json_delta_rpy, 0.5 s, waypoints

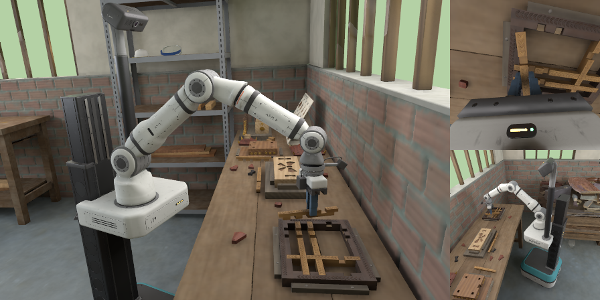R 699 92 81, 0 0 -100, 58 -81 0, 15. Base. Camera 934 -837 554, -48 83 -28, 87 48 -5

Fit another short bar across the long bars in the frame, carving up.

{"arm": {"position": {"x": 26.5, "y": -11.7, "z": -11.9}, "rotation": {"roll": 0.2, "pitch": -0.2, "yaw": -14.1}, "grip": 0.00}, "base": {"forward": 0.1, "left": 0.0, "turn_left": 0.0}}
